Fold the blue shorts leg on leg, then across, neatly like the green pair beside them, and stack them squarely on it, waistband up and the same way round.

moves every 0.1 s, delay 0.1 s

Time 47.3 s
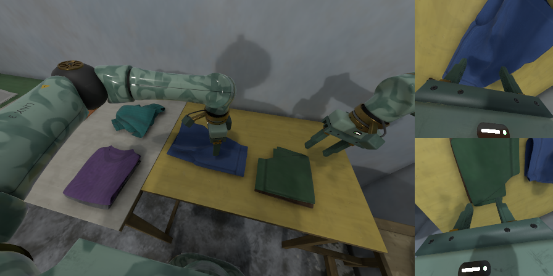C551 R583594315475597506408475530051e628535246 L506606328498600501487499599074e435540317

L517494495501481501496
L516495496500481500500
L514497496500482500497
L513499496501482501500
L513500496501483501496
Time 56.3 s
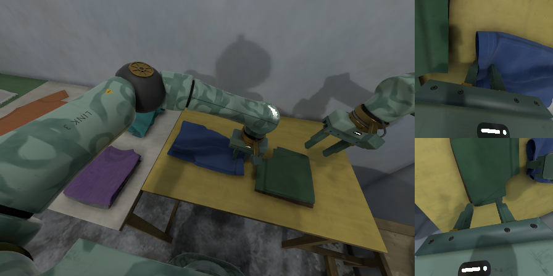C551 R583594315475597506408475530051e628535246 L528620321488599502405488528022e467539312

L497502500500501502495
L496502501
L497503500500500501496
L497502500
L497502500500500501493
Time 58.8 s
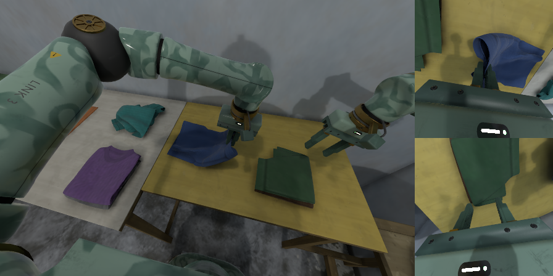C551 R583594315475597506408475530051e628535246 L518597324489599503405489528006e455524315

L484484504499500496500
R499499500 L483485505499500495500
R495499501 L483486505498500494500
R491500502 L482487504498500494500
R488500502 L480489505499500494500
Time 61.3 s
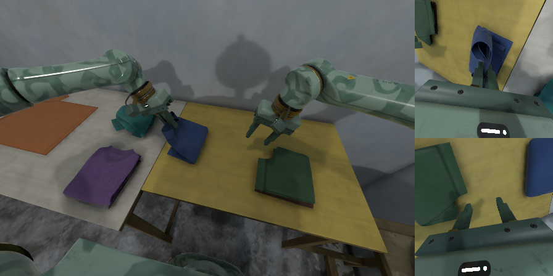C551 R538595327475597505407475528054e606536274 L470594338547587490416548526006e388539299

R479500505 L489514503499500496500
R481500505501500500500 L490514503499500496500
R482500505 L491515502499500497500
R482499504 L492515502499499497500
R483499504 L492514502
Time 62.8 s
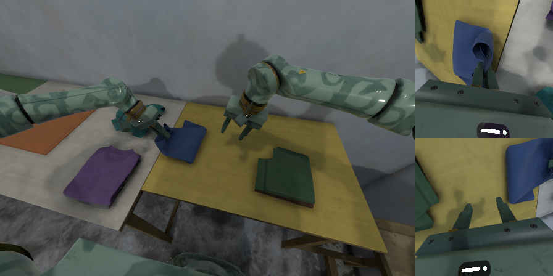C551 R519595332475597506408475528054e590537284 L460611341556582488421557524006e384548294

R472504506499500497500
R470505507499500497500
R469507507500500497500
R470510506500501496500
R473511506500501496500
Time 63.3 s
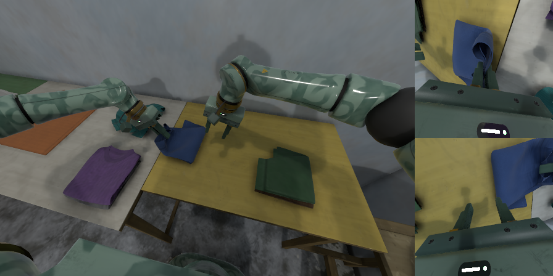C551 R504599335481598504406480529051e575537289 L460611341556582488421557524006e384548294

R476511505500500496500
R481512504500500497497
R485513504500500497500
R489513503500500498500
R492511501500500498500
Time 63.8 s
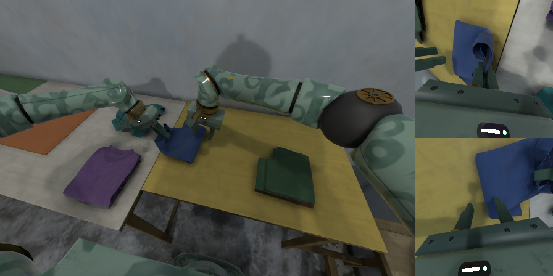C551 R493606338487599503405487529048e558540291 L460611341556582488421557524006e384548294

R496506500
hold
hold
R500502500
R499506500
R498510500
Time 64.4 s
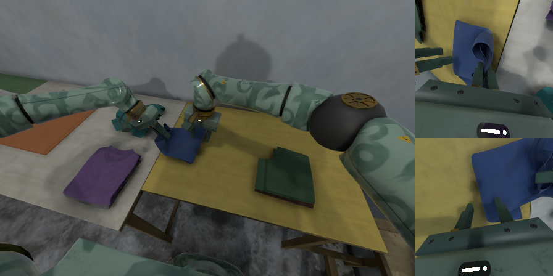C551 R491608338489599503405488529048e554542291 L460611341556582488421557524006e384548294

R498511500
R499511500
R499511500
R498510500
R498508500
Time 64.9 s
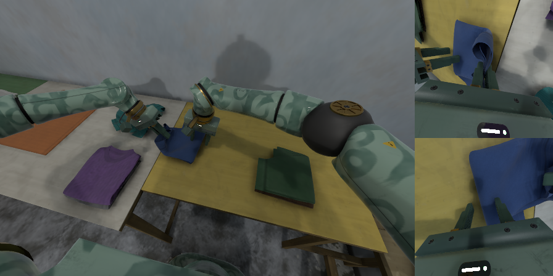C551 R490614338489599503405488529048e552545291 L460611341556582488421557524006e384548294

hold
hold
hold
R500500499
R500502499
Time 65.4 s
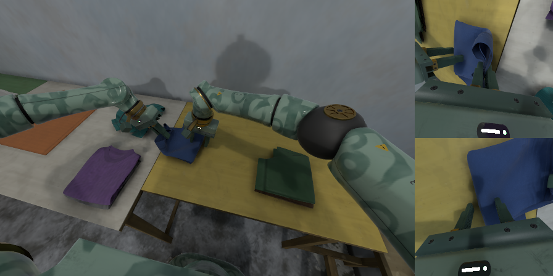C551 R490616338489599503405488529048e551547290 L460611341556582488421557524006e384548294

R500503499
R500503500
R500503500
R500503500
R500502499
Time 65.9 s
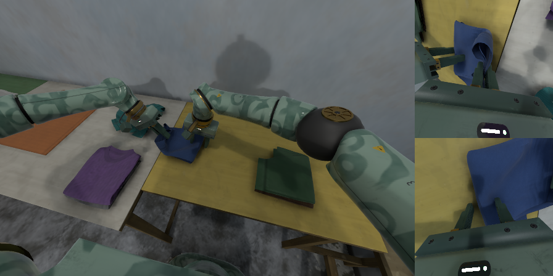C551 R490618338489599503405488529048e550547290 L460611341556582488421557524006e384548294

R499502499
hold
R500501500
R500501500
R500502500
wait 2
R500502499500500500495
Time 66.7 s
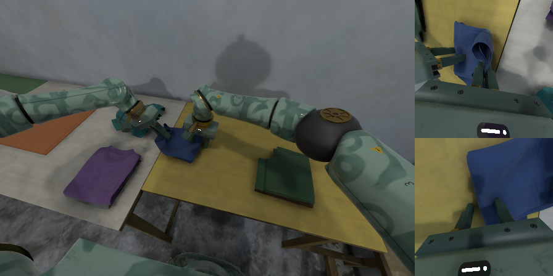C551 R490619338488599503405488529048e550548290 L460611341556582488421557524006e384548294

R498502500
R498502500500499501494
R497502500
R498502500500500501495
R497502500500500502500
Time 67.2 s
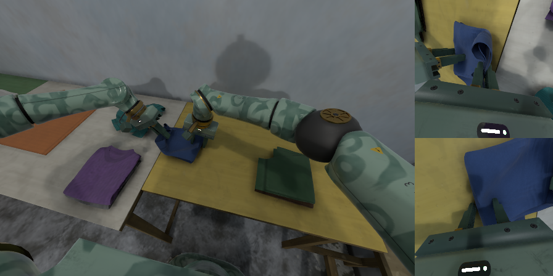C551 R489619339487599503405486529038e550548290 L460611341556582488421557524006e384548294

R497502500500500502496
R497502500500500502500
R498502500501500502495
R498502500501500503500
R497503500501500503495
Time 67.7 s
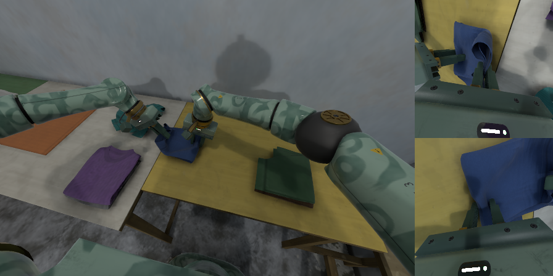C551 R488619339483598504406482529026e551549290 L460611341556582488421557524006e384548294

R497502500500500503500
R497502500500500503494
R497502500501500504500
R497502500501500504490
R497502501500500502490
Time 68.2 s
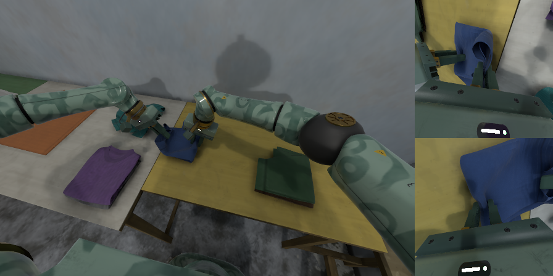C551 R486619339477597505407476528020e554551290 L460611341556582488421557524006e384548294

R496502501500500501493
R497502500500500501493
R499503500500500500495
R499503500500500500495
R499503500500500500495
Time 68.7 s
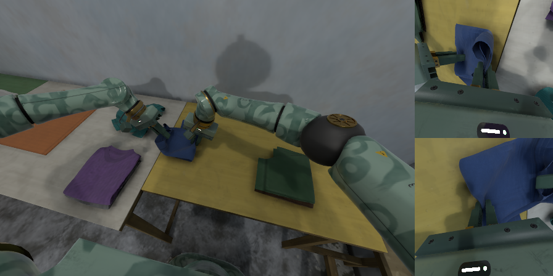C551 R485618340474596505408474528010e554551290 L460611341556582488421557524006e384548294

hold
hold
R500500499 L500496500500500499500
R500496499501500501500 L500493500
R500492499501500502500 L501491499500500499500
R501490499501500503500 L501490498
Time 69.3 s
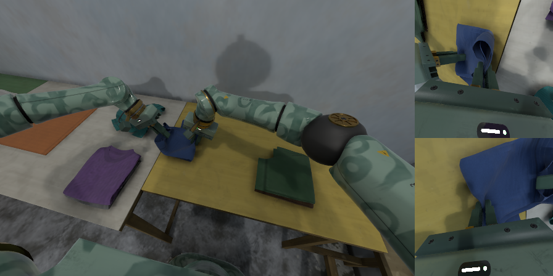C551 R485617340473596506408473528009e555551290 L460610341556582488422557524006e384548293

R502487499501500503500 L501489498500500499500
R502486499501500503500 L502489498
R502485499500500503500 L502488498500501498500
R503485498500500504500 L503487498
R504483497501500504500 L503486497499500498500
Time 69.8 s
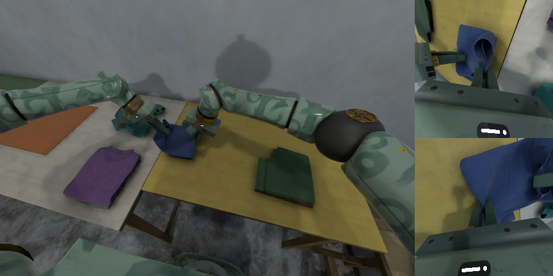C551 R486611339468595507410468528008e560549290 L461604340558581488423559524006e383546293

R506482497501500505500 L504485497
R509481496501500505500 L507483496500500498500
R511480494501500505500 L511483495
R515478493501500505500 L515482493499501498500
R518478492501500505500 L518482492499501498500e504492505
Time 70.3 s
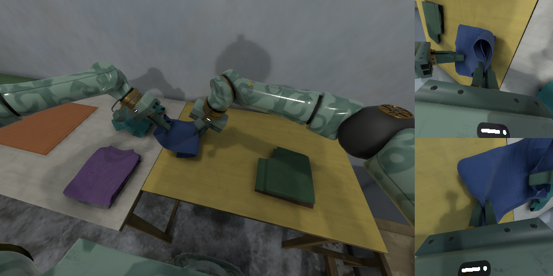C551 R490602338460591509413459527008e571546290 L464596339560579487425561524006e382544293

R521480491501500505500 L521483491500500498500
R523482490501500505500 L522485490500500498500
R523485490500500504500 L522488490499500498500
R522489490500500504500 L522490491499500498500
R522492490500500503500 L522493491500500498500
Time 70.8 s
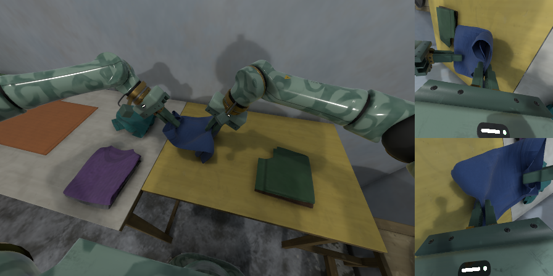C551 R500593334453588511416452526008e587544285 L474589335562577486427563524006e385541296

R522494490500500503500 L522494491500500498500
R522495490500500503500 L522495490500500498500
R522495490 L522496490500500498500
R522496490501499502500 L521496491500500498500
R520496491 L521497491
